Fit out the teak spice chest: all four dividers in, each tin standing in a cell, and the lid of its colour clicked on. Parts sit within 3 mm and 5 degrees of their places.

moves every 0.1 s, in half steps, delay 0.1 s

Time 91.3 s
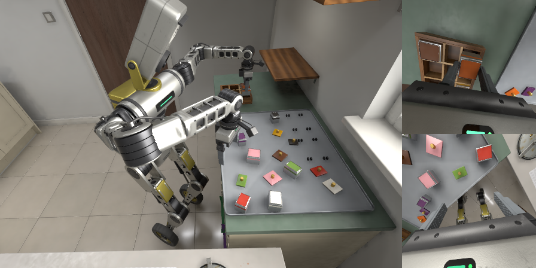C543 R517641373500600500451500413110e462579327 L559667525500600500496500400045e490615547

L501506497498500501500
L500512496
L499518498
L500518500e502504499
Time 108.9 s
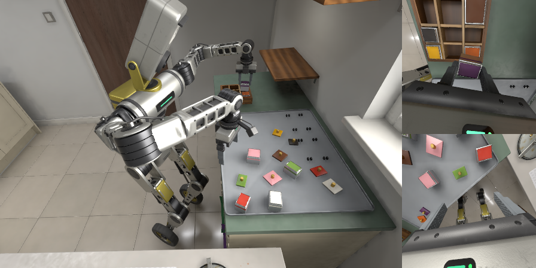C543 R517641373500600500451500413110e462579327 L557659525500600499598500479049e490617547

L515524563502474499500e494504501
L512540547502482499500
L508548527502490499500
L503532512
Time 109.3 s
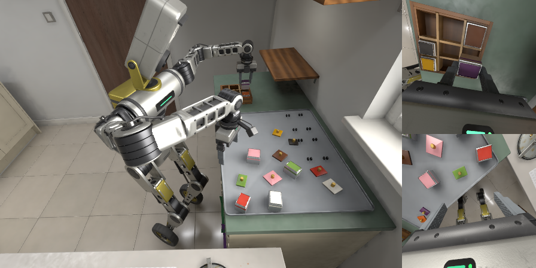C543 R517641373500600500451500413110e462579327 L559665536500600500600500495049e488617547

hold
hold
hold
L500502500
L500506500
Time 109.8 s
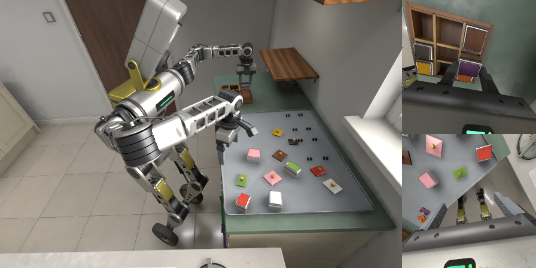C543 R517641373500600500451500413110e462579327 L560668537500600500600500496049e488617547

L500514500
L500516500
L500512500
hold
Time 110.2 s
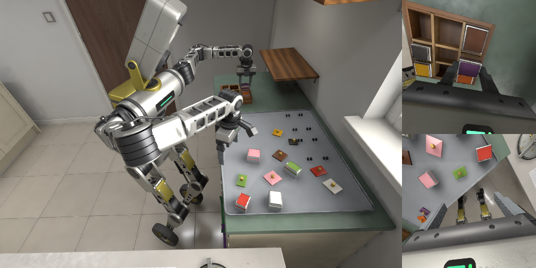C543 R517641373500600500451500413110e462579327 L560670537500600500600500496049e488617548

hold
hold
L499510498
L499522498
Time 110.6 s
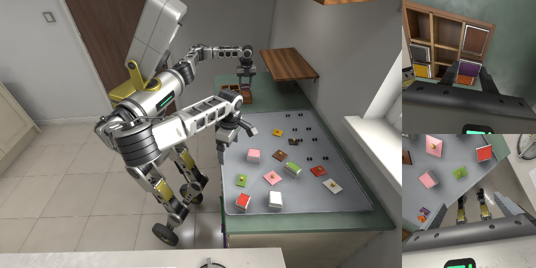C543 R517641373500600500451500413110e462579327 L560671537500600500600500496049e488617548

L500528500
L500528500
L502520499
L500512500
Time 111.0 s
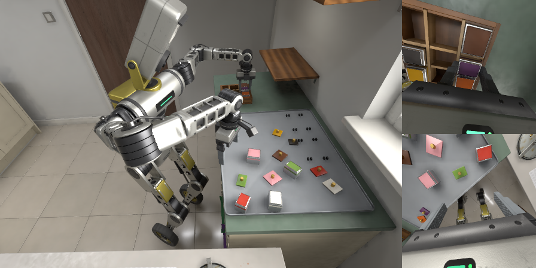C543 R517641373500600500451500413110e462579327 L559676537500600500600500496049e488617547

L500506500
hold
hold
L500500500500498500514
L500500500500498500505
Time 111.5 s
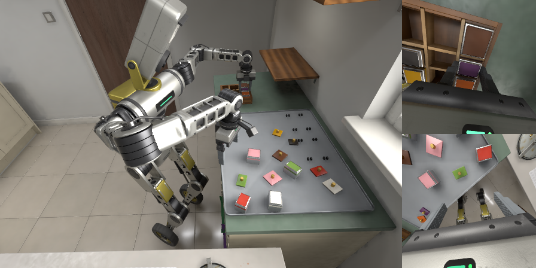C543 R517641373500600500451500413110e462579327 L560678537500600500600500496049e488617547

hold
hold
L500496500
L499472498
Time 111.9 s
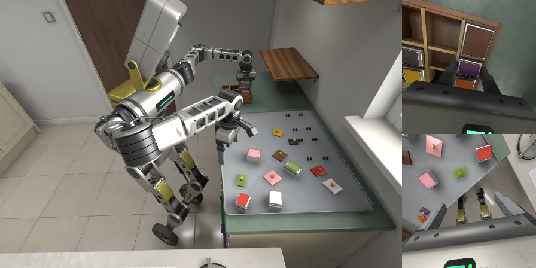C543 R517641373500600500451500413110e462579327 L560678537500600500600500496054e488617547

L500450491
L505456458500502500500e510502498
L511476423500504500503e530500493
L514492390501504502500e543494489
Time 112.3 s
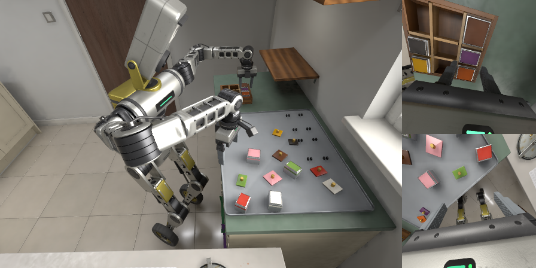C543 R517641373500600500451500413110e462579327 L560670531501600500600499495054e489617547

L513498373501504502500e556490483
L514500366500504500500
L514500366498504501500
L514502366498504501500
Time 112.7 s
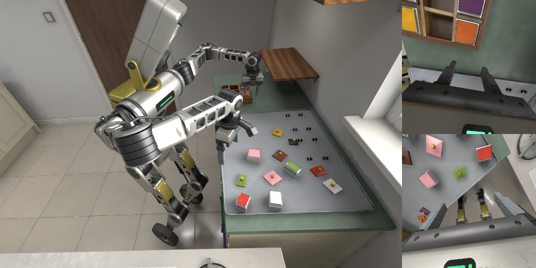C543 R517641373500600500451500413110e462579327 L563669508500600501600500493057e501614544

L514502366500504500500
L514502366499504498500
L514500366497504499503
L516500370498504501500
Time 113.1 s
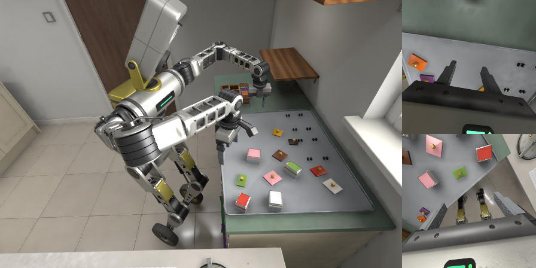C543 R517641373500600500451500413110e462579327 L567670476500600501599500490059e519610533

L515500377498504501500e572482417
L510500401499504498500e555486427
L508498431499504498500e535490447
L504500465
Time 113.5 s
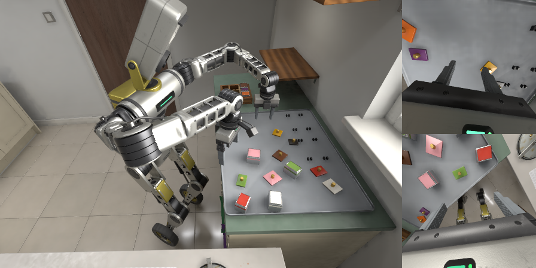C543 R517641373500600500451500413110e462579327 L569670452500600501599500487060e535607516

hold
hold
L500500500
hold
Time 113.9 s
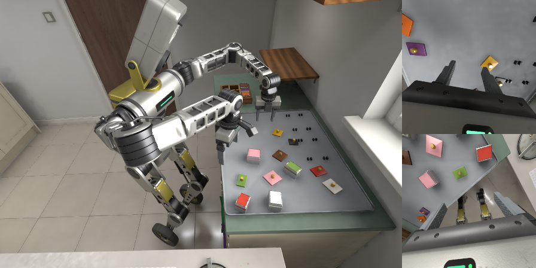C543 R517641373500600500451500413110e462579327 L570670449500600500599500486060e537606513

B500500495
B500500487
B500500477
R499500498 B500500468
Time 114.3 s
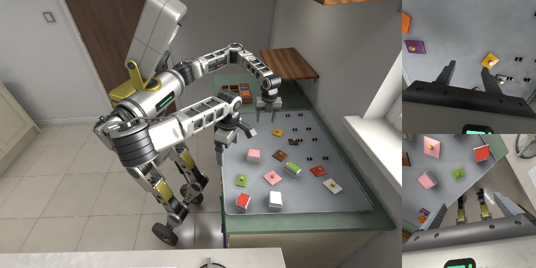C543 R515641371500600500449500414110e461579326 L570670446500600500599500484060e538606511

B500500460
L501500497 B500500452
B500500444
R499500498 B500500437
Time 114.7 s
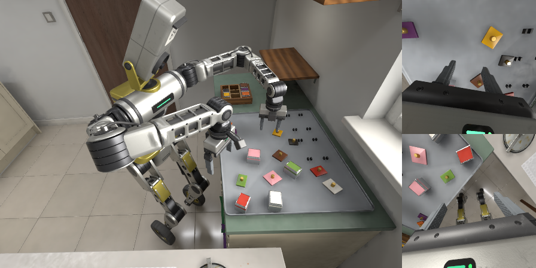C543 R507641362500600500438500421110e448579324 L571670428500600500596500471060e547606499

B500500432
B500500427
B500500423
L499500498 B500500420
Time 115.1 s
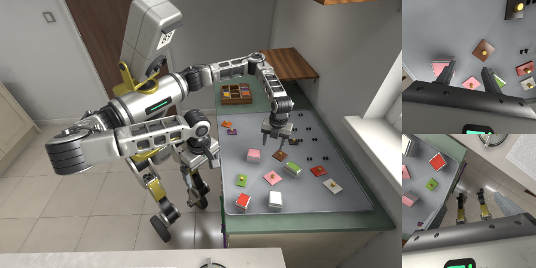C543 R491641348500600500423500436110e426579324 L567670400500600500588500452060e558606475

B500500418
R498500501 B500500417
B500500418
B500500419
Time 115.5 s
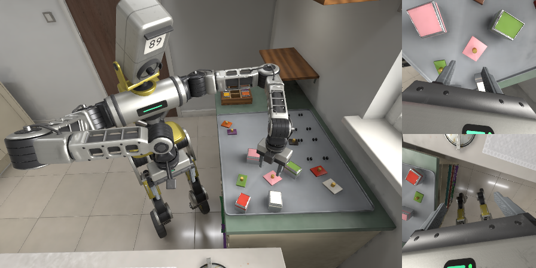C543 R468641337500600500410500457110e400579329 L555670369500600500573500432060e564606443

B500500422
B500500426
B500500430
B500500436
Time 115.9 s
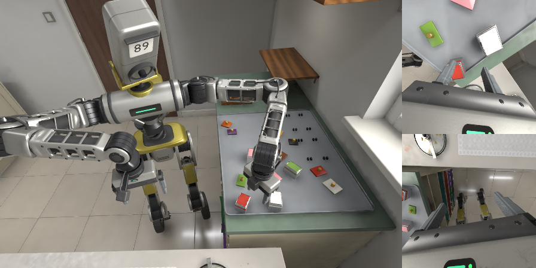C543 R445641332500600500402500478110e377579340 L537670343500600500556500417060e563606413

B500500442
R502500499 L501500502 B500500450
B500500458
B500500466
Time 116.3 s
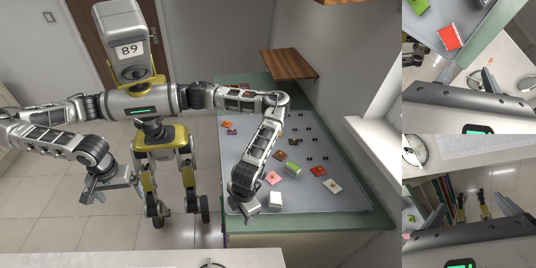C543 R429641331500600500400500495110e361579352 L521670327500600500541500409060e558606391

L503500501 B500500475
B500500485
R503500501 L503500501 B501500494
B510500499
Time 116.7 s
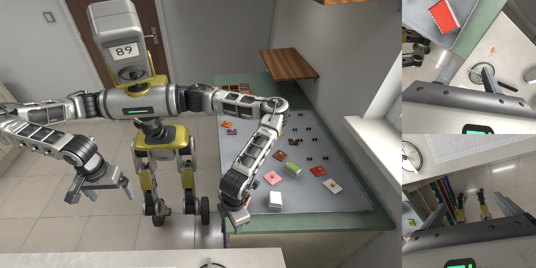C543 R422641332500600500400500501110e355579358 L515670322500600500536500407060e554606382

R502500499 B525500500
B539500500
B546500500
B544500500
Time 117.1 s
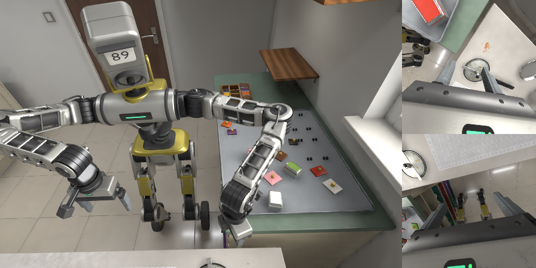C543 R422641320500600500400500501110e355579349 L514670310500600500535500406060e554606373

B534500499
B517500500
B503500503
B497500511
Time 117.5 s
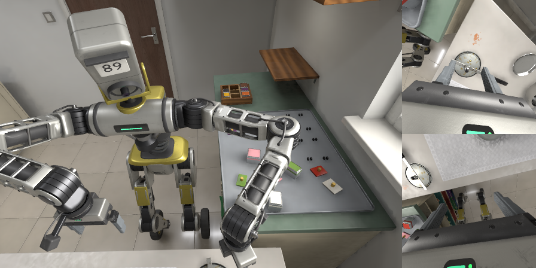C543 R422641307500600500400500501110e355579334 L514670298500600501535500406060e554606357

B498500520
L502502499 B500500529
B501500538
R503500501 B500500546
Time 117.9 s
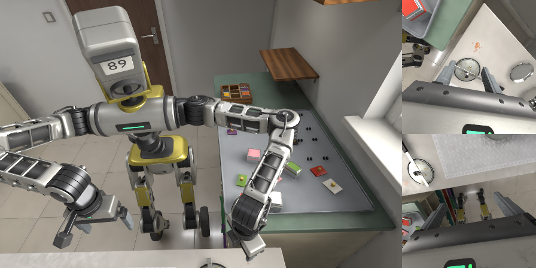C543 R428641308500600500400500496110e359579330 L520670303500600500540500408060e557606365

L501498502 B500500554
B500500560
B501500566
L501500502500498500500 B500500572
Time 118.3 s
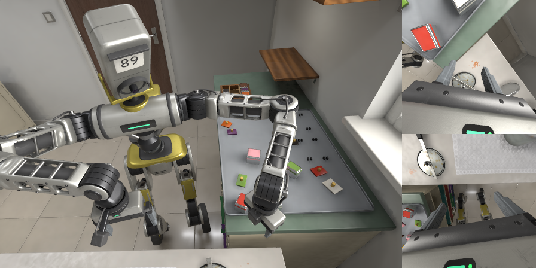C543 R446641309500600500402500478110e373579320 L538670321500600500556500417060e562606385

B500500576
B500500579
B500500582
B500500583
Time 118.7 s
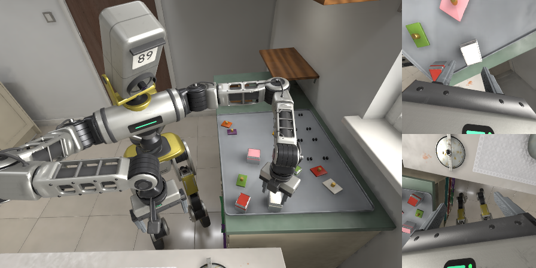C543 R469641314500600500410500456110e394579308 L555670347500600500574500433060e565606414

B500500583
B500500582
R500500500 B500500581
B500500578
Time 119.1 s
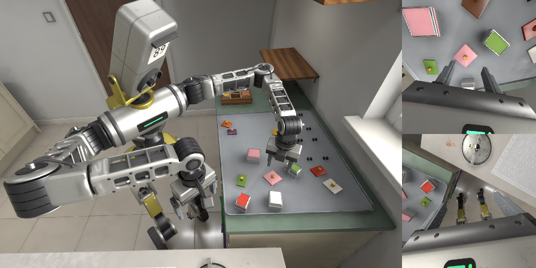C543 R491641325500600500423500436110e421579301 L567670378500600500588500453060e559606446

B500500573
B500500568
B500500563
B500500557
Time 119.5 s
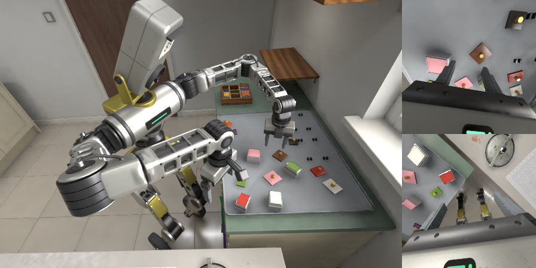C543 R508641339500600500439500421110e445579301 L571670408500600500596500473060e548606472

L502500499 B500500549
B500500541
R499500498 L499500498 B500500533
L499500498 B500500525
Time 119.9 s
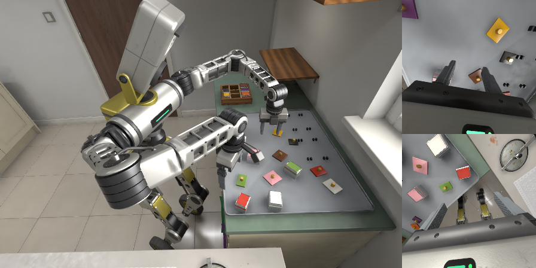C543 R517641350500600500451500413110e461579304 L570670426500600500599500487060e538606489

B500500516
R499500498 L501500497500502500500
hold
hold
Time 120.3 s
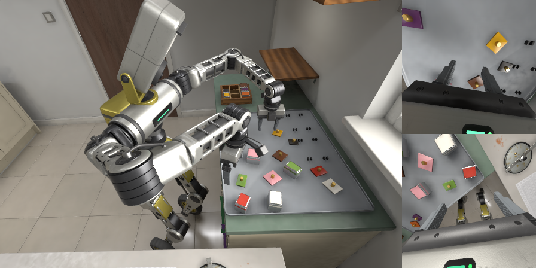C543 R519641353500600500454500411110e466579305 L569670431500600500599500490060e533606494

hold
hold
L502500471
L502500437500502500500
L505500404500504500500
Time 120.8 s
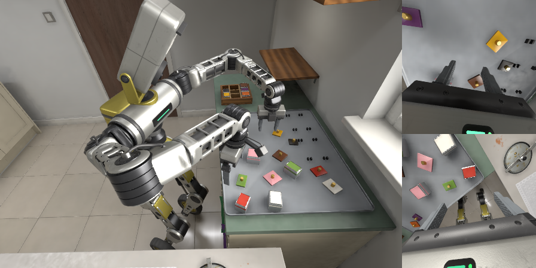C543 R519641353500600500454500411110e466579305 L569670429500600500599500490060e535606492

L504500382500504500500
L500502368500506500500e538492384
L496502366
L493500367499504498500
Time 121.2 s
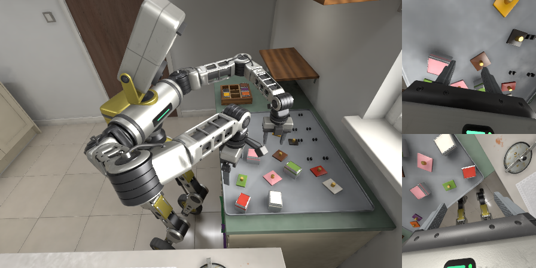C543 R519641353500600500454500411110e466579305 L570670405499600500599501486060e543605471

L485500369497506499500
L478500369497506499500
L475500371499506498500e485502375
L469502382
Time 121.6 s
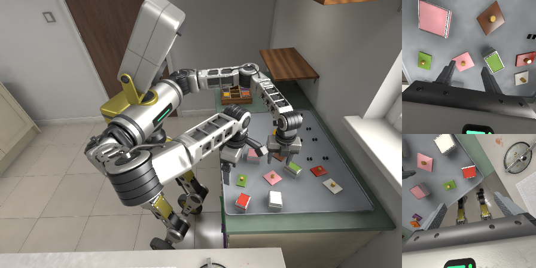C543 R519641353500600500454500411110e466579305 L567670377500600500599500483060e545607445

L468500400499504498500
L471502425498504501500
L477502444
L478504451500502500500
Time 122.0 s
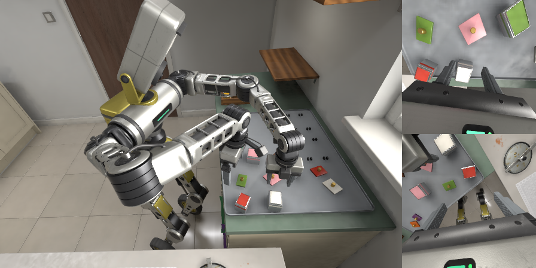C543 R519641353500600500454500411110e466579305 L561670357500600500598500480060e540608424

L478506455499504498500
L484506470
hold
hold
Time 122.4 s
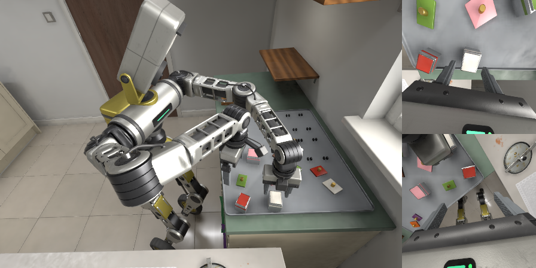C543 R519641353500600500454500411110e466579305 L556671347500600500597500478060e536610415

hold
L505520502
L510538502
L507544501
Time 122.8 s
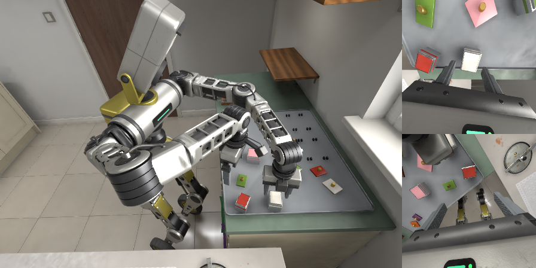C543 R519641353500600500454500411110e466579305 L557673346500600500597500478060e536611415

L502536499
L498522501
hold
hold
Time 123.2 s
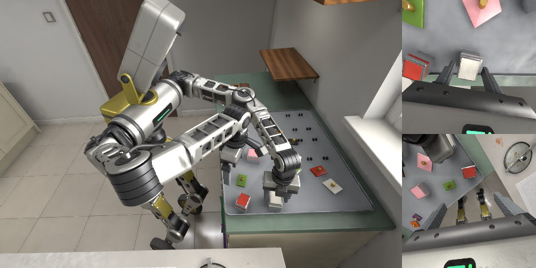C543 R519641353500600500454500411110e466579305 L557680347500600500598500478060e535615415

L500498500501500502460
L500498500501500502460
L499500498500500500460
L500500500500500500490
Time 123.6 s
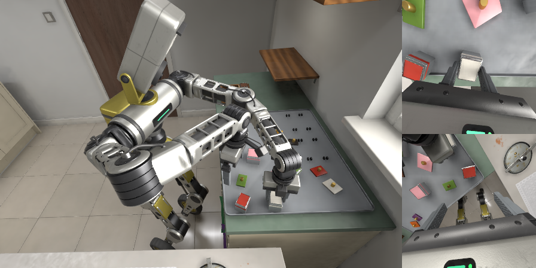C543 R519641353500600500454500411110e466579305 L557680347499600500597501478046e535615414

L500500500500500500490
L500500500500500500490
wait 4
L500472500e502474504
L501438502e504458505
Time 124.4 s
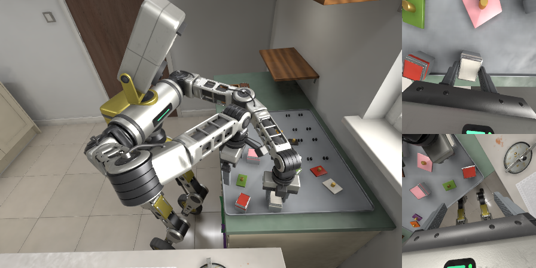C543 R519641353500600500454500411110e466579305 L557680347500600500597500478045e535615415

L499406518500502500500
L497398541500508500500
L496424579500518500500
L493462611501524502500
